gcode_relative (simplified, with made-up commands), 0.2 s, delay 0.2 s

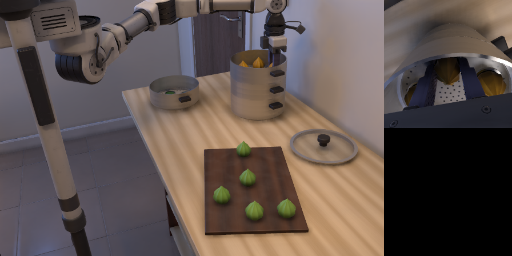R 874 24 148, 1 0 -100, -30 -95 0, 32. Base. Camera 94 -1033 644, 35 80 -48, 90 -43 -6

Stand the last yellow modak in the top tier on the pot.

G91 G1 X0.0 Y0.0 Z0.0 A0.0 B0.0 C0.0 S52.0
